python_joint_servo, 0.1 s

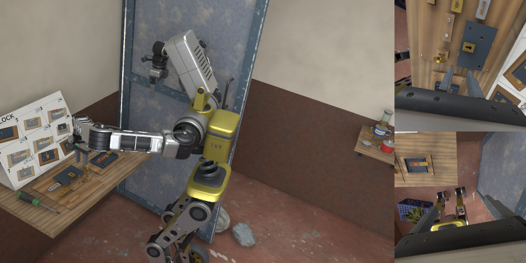R joints 133 52 -97 121 -53 99 -109, 304 -181 1152, 0 0 -100, 0 -100 0, 110. L joints 98 32 -114 84 -81 70 -53, 505 171 893, 0 0 -100, 98 -21 0, 30. Torso joints 413. Base. Camera -237 1425 2005, 16 -83 -53, -95 -27 14
right.servo_j([2.325, 0.901, -1.688, 2.116, -0.922, 1.733, -1.898])
right.gripper.move(0.110)
left.servo_j([1.707, 0.558, -1.998, 1.465, -1.409, 1.230, -0.927])
left.gripper.move(0.030)
torso.move(0.413)
base.move(0.000, 0.000, 0.000)

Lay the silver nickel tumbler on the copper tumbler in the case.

left.servo_j([1.695, 0.632, -1.993, 1.387, -1.402, 1.248, -1.074])
